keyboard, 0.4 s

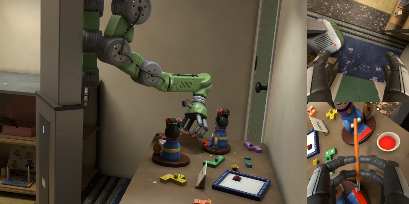R 183 522 1569, -19 81 -55, -68 30 67, 4, tips 18 -11 129, 18 9 129, -18 10 129, -18 -11 129. L -347 524 2103, 0 100 0, -10 0 100, 126, tips 18 74 147, 18 -74 147, -18 -74 147, -18 74 147. Base. Camera 1385, 1 23 97, 100 -6 0

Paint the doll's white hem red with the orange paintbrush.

R> a1 s1 x4
